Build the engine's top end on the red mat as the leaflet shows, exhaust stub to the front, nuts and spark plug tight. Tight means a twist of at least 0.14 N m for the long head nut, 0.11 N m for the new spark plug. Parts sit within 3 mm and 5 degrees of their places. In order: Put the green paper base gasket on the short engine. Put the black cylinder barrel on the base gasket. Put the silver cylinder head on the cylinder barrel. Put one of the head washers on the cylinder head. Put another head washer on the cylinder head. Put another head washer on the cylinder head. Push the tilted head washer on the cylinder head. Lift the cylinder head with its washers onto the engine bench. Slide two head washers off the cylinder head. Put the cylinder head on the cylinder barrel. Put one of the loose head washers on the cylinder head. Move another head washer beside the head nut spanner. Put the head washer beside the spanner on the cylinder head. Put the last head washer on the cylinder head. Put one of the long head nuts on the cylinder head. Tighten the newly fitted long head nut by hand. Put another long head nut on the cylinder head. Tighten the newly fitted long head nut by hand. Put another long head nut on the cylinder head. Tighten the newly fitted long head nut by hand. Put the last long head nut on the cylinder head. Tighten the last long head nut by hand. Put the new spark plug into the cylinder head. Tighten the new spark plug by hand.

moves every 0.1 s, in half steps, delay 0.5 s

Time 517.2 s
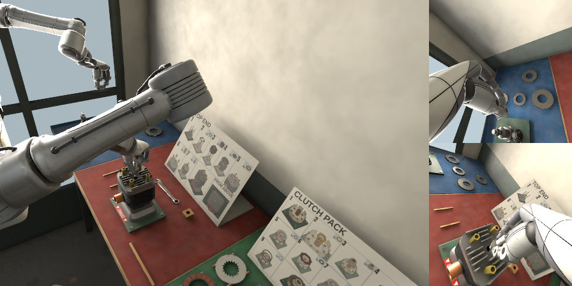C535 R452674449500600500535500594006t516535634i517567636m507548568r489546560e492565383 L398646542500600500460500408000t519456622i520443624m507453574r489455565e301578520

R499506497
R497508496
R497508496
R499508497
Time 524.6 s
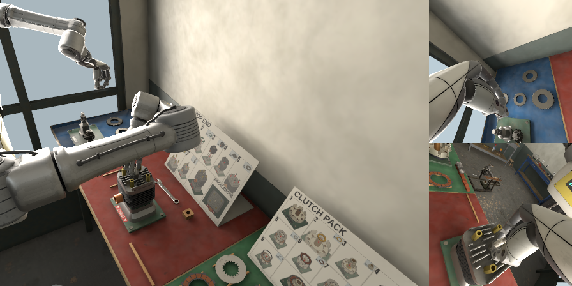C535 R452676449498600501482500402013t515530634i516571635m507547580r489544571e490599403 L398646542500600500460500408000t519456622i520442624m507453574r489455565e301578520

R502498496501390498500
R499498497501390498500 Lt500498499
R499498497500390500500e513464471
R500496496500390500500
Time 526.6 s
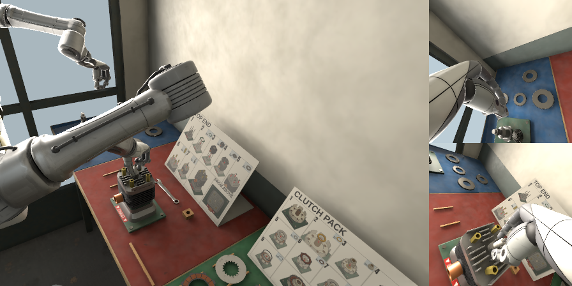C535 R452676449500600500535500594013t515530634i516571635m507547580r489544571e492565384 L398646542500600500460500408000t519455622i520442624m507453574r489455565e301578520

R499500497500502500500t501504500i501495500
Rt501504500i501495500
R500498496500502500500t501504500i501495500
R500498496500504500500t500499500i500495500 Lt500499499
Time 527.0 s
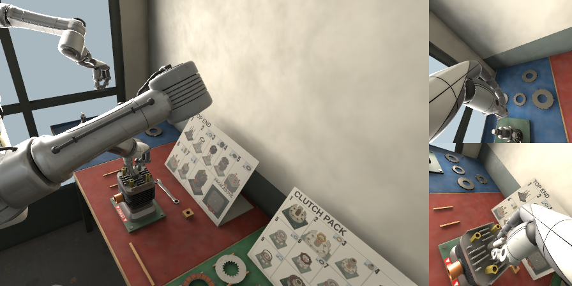C535 R452676449500600500536500593010t515532634i517570635m507547580r489544571e492565384 L398646542500600500460500408000t519455622i520442624m507453574r489455565e301578520

Rt500501500i500499500
R499500497501502498500t501507498i501493498m500500499r500500499
R499498497501506498500t501513496i502488495m500500497r500500497
R498498495500526500500t501516495i502485494
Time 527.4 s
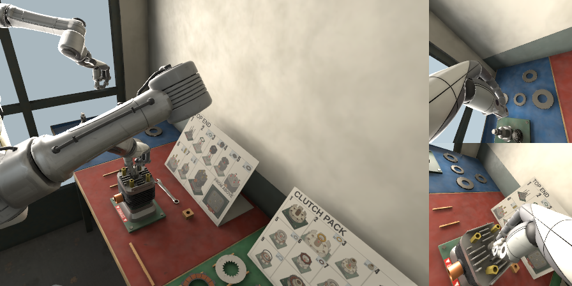C535 R452676449500600500537500593002t516537634i518563636m507547580r489544571e492566385 L398646542500600500460500408000t519455622i520442624m507453574r489455565e301578520

R499498497500548500500t501515495m500500497r500500497
R497498496500576500500t501517494i502484494m500500497r500500497e475522561 Lt500498500
R497498496500596500500t502517494i503484494m500500497r500500497
R498498499501606498500t502517494m500500497r500500497
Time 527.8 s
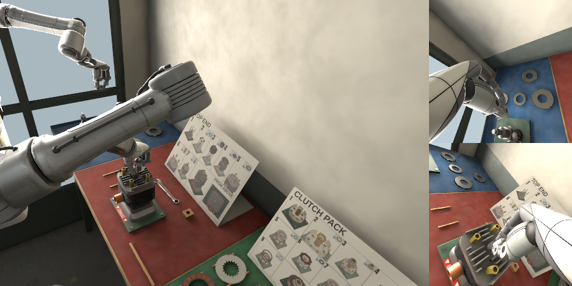C535 R452676449500600500540500592000t516538634i518562636m507547579r489544570e492566385 L398646542500600500460500408000t519456622i520443624m507453574r489455565e301578520

R498498499499608497500t501517494m500500497r500501497
R498498499498608499500t501517494m500500497r500501497e466540561
R498498499500608500500t501517494m500500497r500501497
R498498499500608500500t501517494m500500497
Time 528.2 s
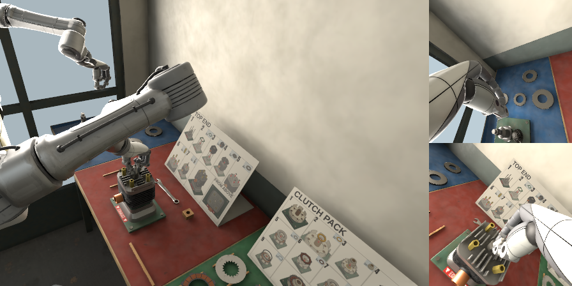C535 R452676449499600500579501562000t517539634i517561635m507547575r489544566e488570395 L398646542500600500460500408000t519456622i520443624m507453574r489455565e301578520

R498498499500608500500t501517494m500500497r500501498
R500500500498608499500t501517494m500501498
R500500500498608499500t501517494m500501498r499501499e495526513
R500498500500608500500t502517494e499516506
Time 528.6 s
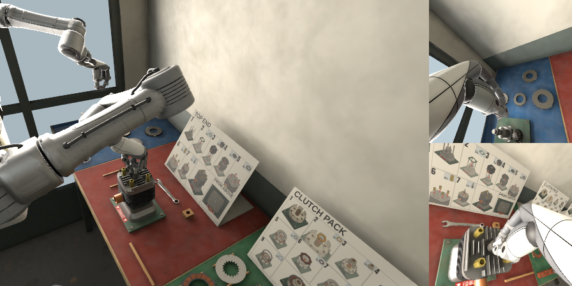C535 R452676449500600500599500490000t517538634i518561635m507547571r489545562e482578407 L398646542500600500460500408000t519456622i520443624m507453574r489455565e301578520

R500498500503608499500t502517494
R503498499502610501500t502517494 Lt500498499
R503498499502610501500t501517494
R503500499502608501500t502517494
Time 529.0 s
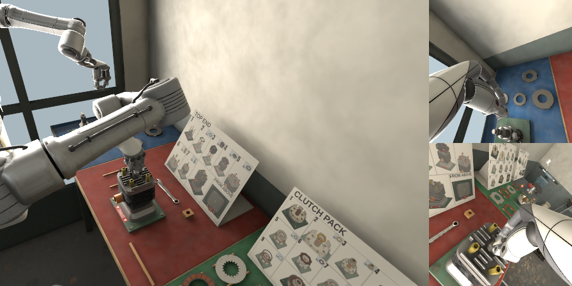C535 R451676449500600499564499423000t517538634i518561635m507548568r489546560e481587412 L398646542500600500460500408000t519456622i520443624m507453574r489455565e301578520

R503500499502608501500t502517494
R503498499502608501500t502517494
R504498497502610501500t502517494
R504498497502610501500t502517494
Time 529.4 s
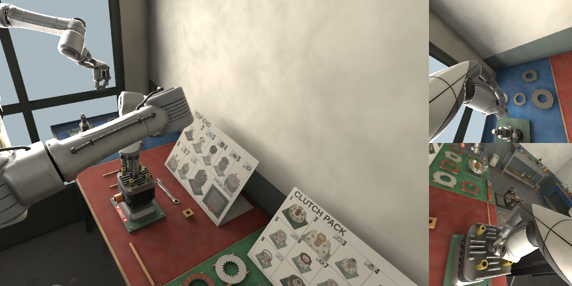C535 R451676449500600500492500400000t517539634i518561635m507549568r488546560e486593407 L398646542500600500460500408000t519456622i520443624m507453574r489455565e301578520

R504498497502610501500t502517494
R504498497502608501500t502517494 Lt500498499
R503500495502610501500t502517494
R503500495502610501500t502517494
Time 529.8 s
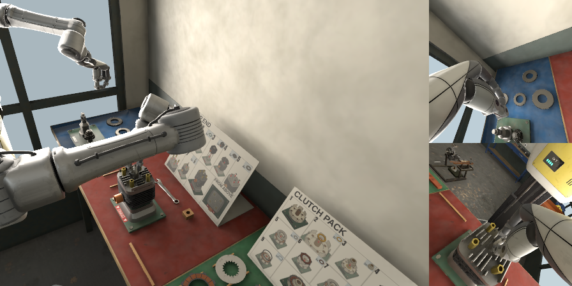C535 R451676449501600499432500427000t517539634i518561635m507549568r488546560e493597399 L398646542500600500460500408000t519456622i520443624m507453574r489455565e301578520

R503500495504610502500t502517494
R503500495504608500500t502517494
R501500494503602499500t502517494
R500498496502566501500t502517494
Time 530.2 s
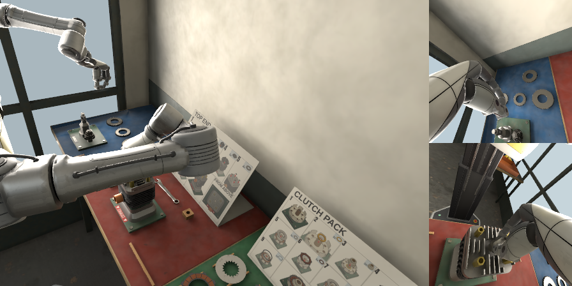C535 R452676449501600499400501506000t517539634i518561635m507549568r488546560e504597377 L398646542500600500460500408000t519456622i520443624m507453574r489455565e301578520

Rt502517494
Rt502517494
Rt502517494
Rt501513496i501488496
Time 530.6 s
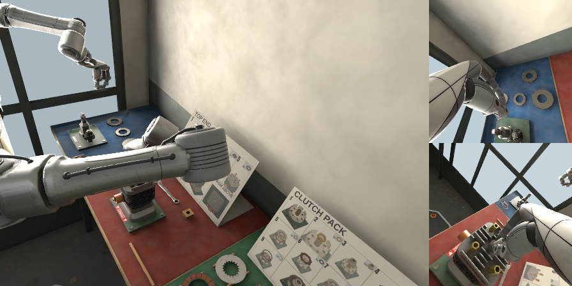C535 R452676449500600499432501573000t517539634i518561635m507549568r488546560e504583367 L398646542500600500460500408000t519456622i520443624m507453574r489455565e301578520

Rt500504499i500496499
R500498496500496500500t500499500i501500500
R500500496500476500500i501500500
R499500497500452500500t500499500i500500499
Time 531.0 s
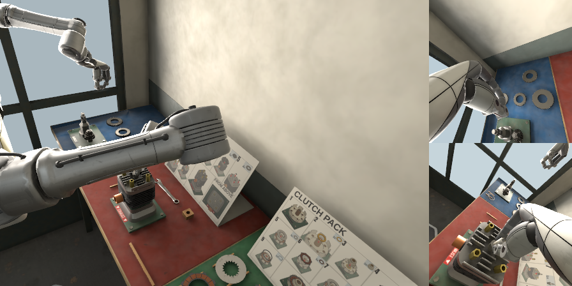C535 R452676449500600500440500580000t517539634i518561635m507549568r488546560e503579367 L398646542500600500460500408000t519456622i520443624m507453574r489455565e301578520

R501500498500424500500t500499500i500501500
R501500498500404500500t500497500i500502500
R498498499502392501500i500502500
R496498498500392500500i500502499
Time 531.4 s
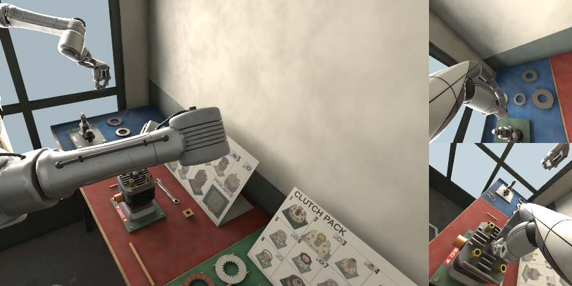C535 R452676449500600500438500579002t516538634i518563636m507549568r488546560e503579367 L397646542500600500460500408000t519456622i520443624m507453574r489455565e301578520

R496500498498390499500i499501499
R496498498498392499500m500500502r500499504
R498498499498390499500m500499508r500499506e453498599
R499498497499392497500m500499506r500499507
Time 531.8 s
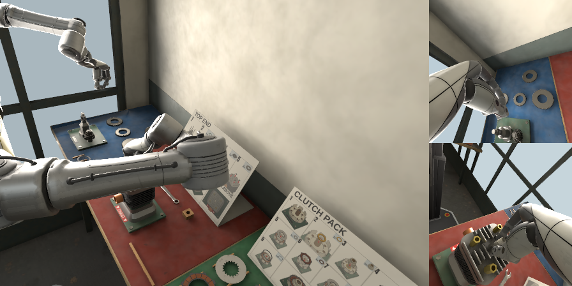C535 R452676449500600500403500523006t516535634i518566636m507549568r488546560e506598371 L398646542500600500460500408000t519456622i520443624m507453574r489455565e301578520

R499500497499392497500m500497505r501499506
R497498496499390497500m500498504r501499505
R497498496500390496500m500499504e445468571
R499498497500390496500r500499502
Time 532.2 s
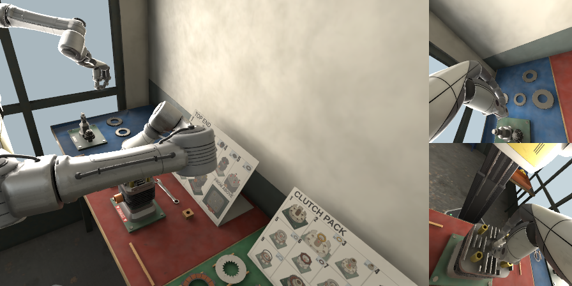C535 R452676449499600501415499448007t516534634i517567635m507548570r488545564e499601389 L398646542500600500460500408000t519456622i520443624m507453574r489455565e301578520

R499498497500392496500m500501502
R500498496500392496500m500501502
R500498496501390498500
R501498498501390498500m500501502
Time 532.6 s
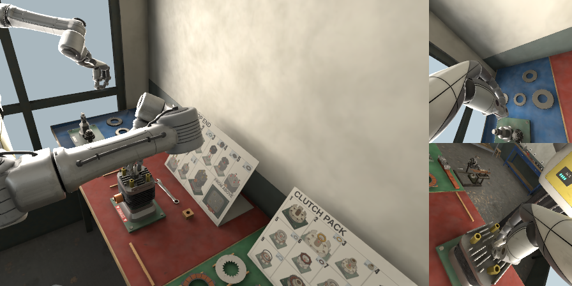C535 R452676449498600500476500403006t516534634i517567635m507545577r489544570e489597404 L398646542500600500460500408000t519456622i520443624m507453574r489455565e301578520

R501498498501392498500 Lt500497500
R499498497502392496500e488448496
R499498497501390498500
R499496497501390498500
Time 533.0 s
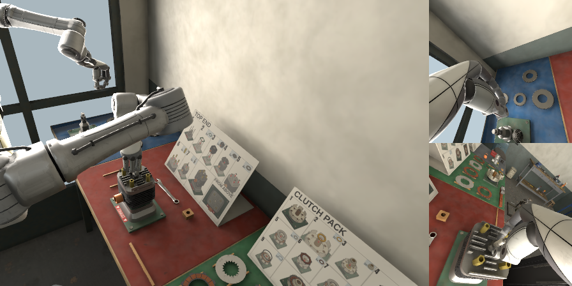C535 R452676449499600500551500414006t516534634i517567635m507546579r489543571e482589411 L397646542500600500460500408000t519456622i520443624m507453574r489455565e301578520

R502496496503392499500 Lt500498499
R502498496502392501500
R502498496502392501500e531458437
R500496496502392501500
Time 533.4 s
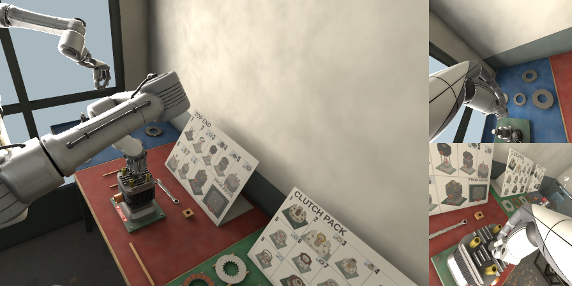C535 R452676449500600499597500475006t516534634i517567635m507547581r489543571e480580410 L398646542500600500460500408000t519455623i520442624m507453574r489455565e301578520

R500496496502392501500
R500498496502398501500
R500498496502434501500
hold
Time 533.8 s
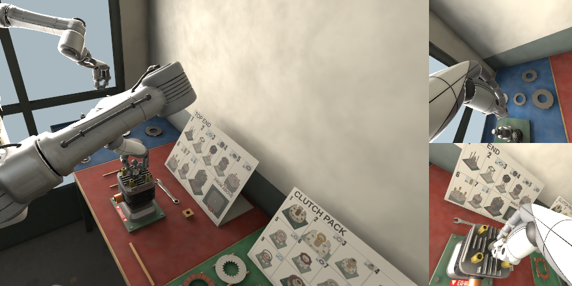C535 R452676449500600499586500551006t516534634i517567635m507547581r489543571e485571399 L398646542500600500460500408000t519455622i520442624m507453574r489455565e301578520

R498498499501496503500
R498498499
hold
Rt500502500
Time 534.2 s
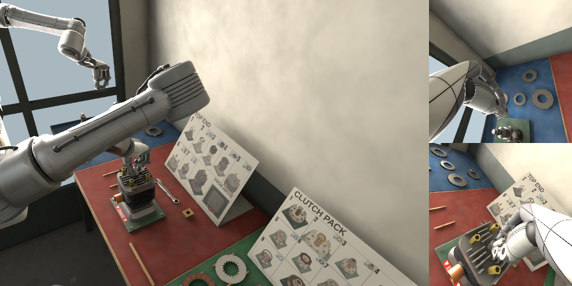C535 R452676449501600500537500593006t516534634i517567635m507547581r489543571e491566385 L398646542500600500460500408000t519455622i520442624m507453574r489455565e301578520

Rt501505500i500497500
R497498496500502500500
Rt501504500i500497500
R496498498500502500500t500499500i500497501
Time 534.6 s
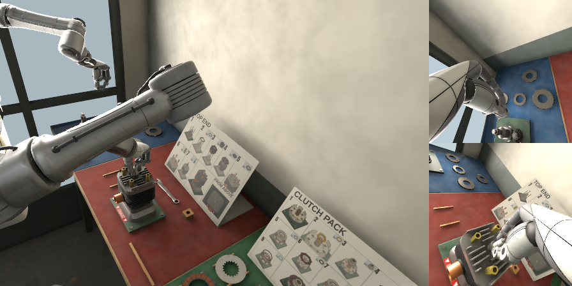C535 R452676449500600500535500594006t516534634i517567635m507547581r489543571e492566385 L397646542500600500460500408000t519455622i520442624m507453574r489455565e301578520

R499500497500504500500i500497501
R499500497500508500500i501495500
R499500497500524500500t501506499i501495498m500500499e494506520
R500500496500548500500t501512497i502490496m500500497r500501498 Lt500499499
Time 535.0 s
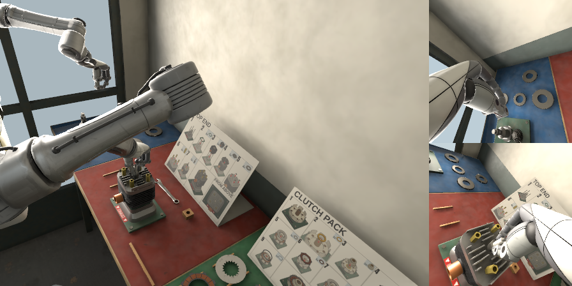C535 R452676449500600500536500593002t516537635i517564635m507547581r489543571e492566384 L398646542500600500460500408000t519455622i520442624m507453574r489455565e301578520

R499500497500576500500t502518494i503484493m500500496r500500497
R499500497501596498500t502518494i503483493r500500497e465528576
R496498498501606498500t502518494m500500497r500500497
R496498498499610497500t502518494m500500497r500500497
